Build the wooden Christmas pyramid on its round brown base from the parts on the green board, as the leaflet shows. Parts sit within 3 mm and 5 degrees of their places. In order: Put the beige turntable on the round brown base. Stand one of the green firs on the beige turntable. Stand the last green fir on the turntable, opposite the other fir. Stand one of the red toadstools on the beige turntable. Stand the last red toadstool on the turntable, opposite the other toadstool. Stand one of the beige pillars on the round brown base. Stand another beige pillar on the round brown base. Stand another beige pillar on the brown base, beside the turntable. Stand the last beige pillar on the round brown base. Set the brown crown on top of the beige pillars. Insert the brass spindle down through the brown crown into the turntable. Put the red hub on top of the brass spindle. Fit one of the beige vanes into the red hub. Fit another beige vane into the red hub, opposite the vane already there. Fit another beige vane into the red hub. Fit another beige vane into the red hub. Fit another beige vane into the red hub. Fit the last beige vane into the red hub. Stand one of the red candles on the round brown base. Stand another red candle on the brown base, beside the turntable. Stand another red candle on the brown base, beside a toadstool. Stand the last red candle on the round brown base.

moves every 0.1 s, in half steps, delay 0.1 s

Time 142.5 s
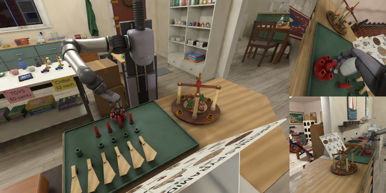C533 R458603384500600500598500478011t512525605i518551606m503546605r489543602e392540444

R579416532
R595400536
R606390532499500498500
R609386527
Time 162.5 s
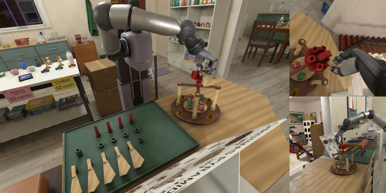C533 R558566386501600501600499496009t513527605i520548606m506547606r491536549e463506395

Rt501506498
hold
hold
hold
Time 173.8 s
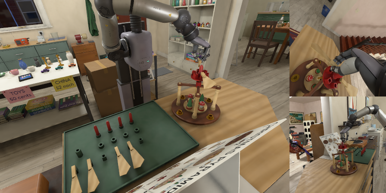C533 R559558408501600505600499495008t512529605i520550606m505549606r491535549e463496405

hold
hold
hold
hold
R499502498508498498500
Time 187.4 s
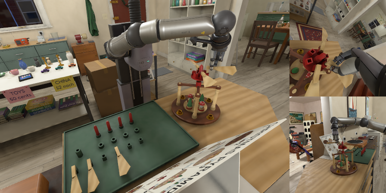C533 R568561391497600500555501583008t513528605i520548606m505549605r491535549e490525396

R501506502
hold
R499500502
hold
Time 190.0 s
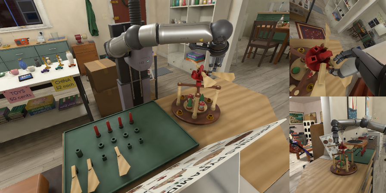C533 R567566391497600500557501582030t512518605i520561606m505560605r491534552e488526394

Rr500500502
Rr500500501
R501496502r500500501
R501486502
R500474500
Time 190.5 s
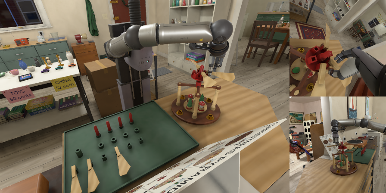C533 R568566391497600500557501582032t512517604i520561605m505561605r491534555e489526394

R492470494500504500500
R481474485500510500500
R463476469500522500500
R448476453500534500500
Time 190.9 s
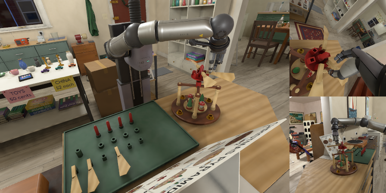C533 R566562389497600500560501580032t512517604i520561605m505561605r491534555e485523393

R431474437500550500500
R420476428500560500500e384472469
R414480424500570500500e378470477
R414484424500574500500
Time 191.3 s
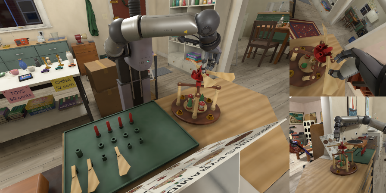C533 R554558378498600501581501559032t512517604i520561605m505561605r491534555e467518388

R415486426500578500500
R418490429500580500500
R419494433500582500500
R419500435498582501500
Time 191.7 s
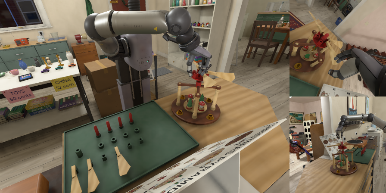C533 R539556365498600502599501515032t512517604i520561605m505561605r491534555e448511390

R419504435498582501500
R420508437498584501500
R421512438500584500500e458460542
R422516442498584501500e474458546
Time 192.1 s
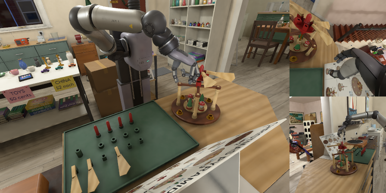C533 R525557353499600502594501466032t512517604i520561605m505561605r491534555e438504396

R422522444498584501500
R423528446498586501500
R422534449498586501500
R418536452498584501500
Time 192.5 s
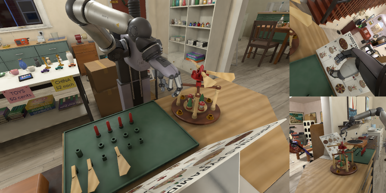C533 R511561343501600502565501424032t512517604i520561605m505561605r491534555e439496405

R417542454499584502500
R416546457499582502500
R416550459499582502500e585484518
R417554461499580502500
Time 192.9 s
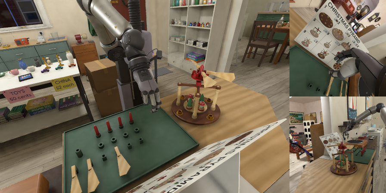C533 R496569335501600501521501402032t512517604i520561605m505561605r491534555e451490410

R416558463499580502500
R412564466499578502500
R412566471499576502500
R410568471499574502500
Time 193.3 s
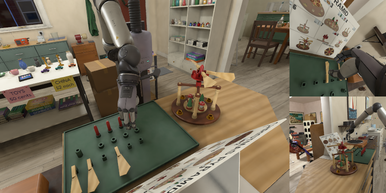C533 R480579328501600501473501404032t512517604i520561605m505561605r491534555e465494408

R406570472498572501500
R404572473498568501500
R400574474501564502500e505564440
R398574475501560502500e490568438
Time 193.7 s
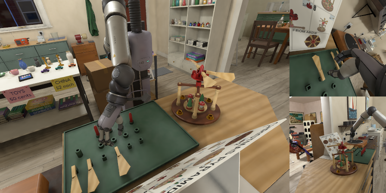C533 R464592323501600500435500424032t512517604i520561605m505561605r491534555e470503399

R403568477501552502500e481566443
R413560481498542501500e479560452
R433546485498530501500
R451534492498520501500
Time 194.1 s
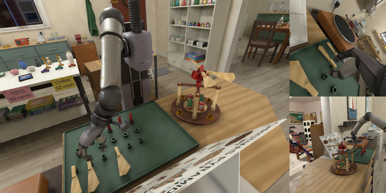C533 R447604318500600500415501447032t512517604i520561605m505561605r491534555e466514390

R471522494501512502500
R482516497501508502500
R492508500
hold
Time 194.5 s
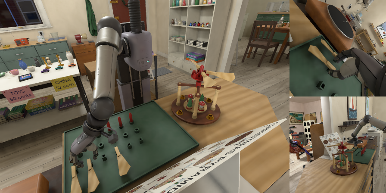C533 R442608317500600501411500454032t512517604i520561605m505561605r491534555e465518388

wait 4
R502498501
hold
hold
hold
R501510504t500505500i500496500m500495500
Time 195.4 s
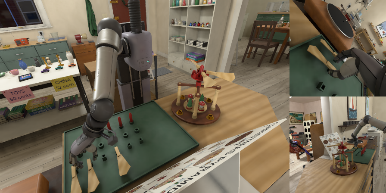C533 R442609317500600500411500454032t512517604i520561605m505561605r491534555e465518388

R501520504
R501526504i500496500m500495500
R501522502t500504500i500496500m500494500
R501512502498500499500t500503500i500496500m500495500
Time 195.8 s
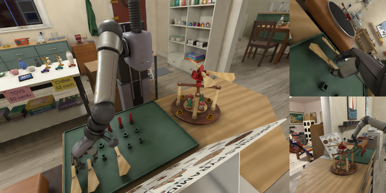C533 R442613317500600501411500454021t512522604i520557605m505555606r491534555e466520387

Rt500503500i500496500m500494499
Rt500503500i500496500m500494499
Rt500504500i500496500m500495500
Rt500504500i500496500m500501500
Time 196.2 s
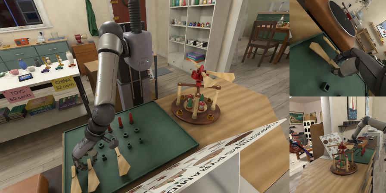C533 R442613317500600500411500454012t512526604i520552605m505550605r491534555e466521387

R502498501t500504500i500495500m500501500
R502500501505500503500t500499500i500495500
R502498499510500505500t500502500i500499500m500498500
R499488498t501506499i499498499m500496499r500500498
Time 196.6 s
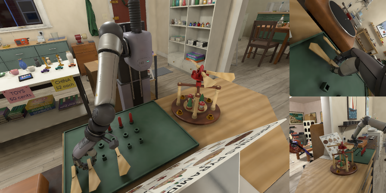C533 R442613317499600502411500454010t512527605i520549606m505551606r491534555e466521386

R500476500t501507498
R501462502t501507498i500497499m500496499r500500497
R503458503i500496499
R511456503500494500500r500500498
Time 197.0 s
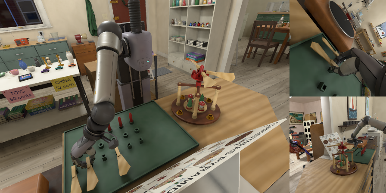C533 R442609317498600504411500454008t513528604i520549606m505549606r491534552e465519387

R523456501500488500500r500500498
R544446501500476500500
R561434502498464501500e504448532
R577420506498452499500r500501499
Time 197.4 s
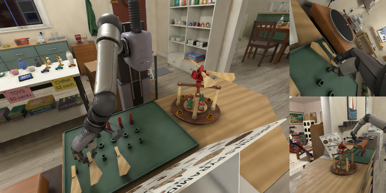C533 R448600317498600504418500443008t513528604i520549606m505549606r491534551e466512391

R585414512498442499500
R587414519499436498500
R587416526499430498500
R585420531499428498500
